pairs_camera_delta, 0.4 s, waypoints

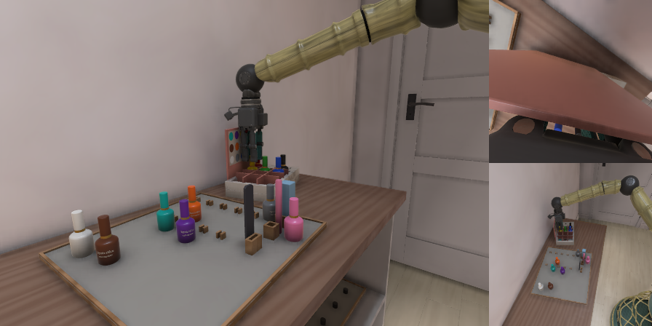R 24 -26 838, 3 98 21, 45 -20 87, 27. Camera 256, -3 -98 -21

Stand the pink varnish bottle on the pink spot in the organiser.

position x=+0 y=-10 z=-2 grip=-1
